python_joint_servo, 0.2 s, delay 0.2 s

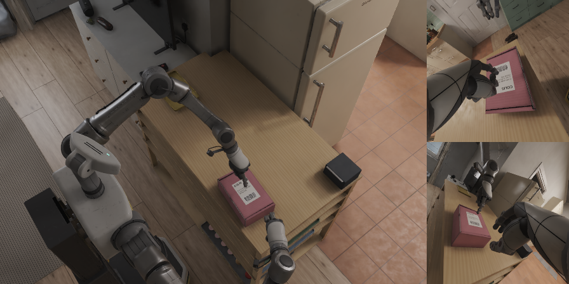R joints 9 97 -37 108 1 33 71, 532 -389 1002, 29 40 -87, 51 70 50, 30, tips 15 28 134, 26 74 135, 7 74 135, -11 44 71. L joints 117 23 -135 89 0 18 116, 594 -101 951, -3 14 -99, -23 96 14, 0, tips 27 -85 102, 31 -119 131, 5 -43 71, -11 -40 63. Torso joints 712. Base. Camera 20 -773 2549, 31 45 -84, 80 -60 -2
right.servo_j([0.149, 1.692, -0.639, 1.882, 0.012, 0.569, 1.239])
right.gripper.move(0.030)
right.move_thumb(0.015, 0.028, 0.134)
right.move_index(0.026, 0.074, 0.135)
right.move_middle(0.007, 0.074, 0.135)
right.move_ring(-0.011, 0.044, 0.071)
left.servo_j([2.038, 0.407, -2.355, 1.552, 0.005, 0.306, 2.028])
left.gripper.move(0.000)
left.move_thumb(0.027, -0.085, 0.102)
left.move_index(0.031, -0.119, 0.131)
left.move_middle(0.005, -0.043, 0.071)
left.move_ring(-0.011, -0.040, 0.063)
torso.move(0.712)
base.move(0.000, 0.000, 0.000)

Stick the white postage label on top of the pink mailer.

right.servo_j([0.134, 1.697, -0.629, 1.888, 0.021, 0.569, 1.229])
right.gripper.move(0.031)
right.move_thumb(0.014, 0.028, 0.134)
right.move_ring(-0.011, 0.044, 0.070)
left.servo_j([2.041, 0.408, -2.355, 1.557, 0.005, 0.304, 2.030])
left.move_middle(0.006, -0.043, 0.070)
